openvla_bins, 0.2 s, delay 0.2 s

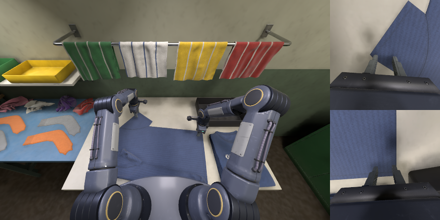R 239 160 836, 0 66 75, 11 -75 65, 37. L -231 33 956, 0 66 75, -11 75 -65, 38. Base. Head 0 49. Camera 1579, 0 -66 -75

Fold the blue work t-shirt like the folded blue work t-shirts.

128 132 134 128 128 128 86 128 129 133 128 128 128 89 128 128 128 128 128
